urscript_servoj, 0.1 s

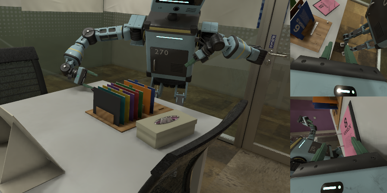R joints 81 80 -99 73 -8 86 -57, 354 -444 74, 3 97 -25, 22 -25 -94, 78. L joints 94 64 -59 128 -58 73 -49, 349 155 262, -23 -67 -71, -94 33 -1, 39. Torso joints 406. Base. Camera 1844 225 576, -92 -20 -34, -23 97 7
servoj([1.4192, 1.3982, -1.7238, 1.2674, -0.1344, 1.5092, -0.9992]) # right
rq_move(75) # right
servoj([1.6424, 1.1175, -1.0351, 2.2298, -1.0205, 1.2799, -0.8602]) # left
rq_move(165) # left
set_torso([0.406])
set_base([0.000, 0.000, 0.0000])

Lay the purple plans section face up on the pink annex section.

servoj([1.4991, 1.4430, -1.6653, 1.3926, -0.2269, 1.4214, -0.9216]) # right
rq_move(96) # right
servoj([1.6425, 1.1166, -1.0355, 2.2285, -1.0208, 1.2804, -0.8605]) # left
set_base([0.000, 0.000, 0.0003])
